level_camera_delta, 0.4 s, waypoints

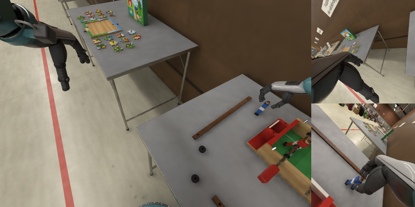R 495 472 392, -1 100 1, -60 -1 80, 34, tips 15 22 124, 21 71 125, 4 71 126. L -214 237 305, 0 100 -3, -8 -3 -100, 96, tips 15 12 123, 21 -106 124, 4 -106 125. Base. Camera 555, 0 77 63, 100 0 0

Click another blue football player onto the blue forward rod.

R500513500500500500498t500501500i500499500m500499500 L500500500 B500500500
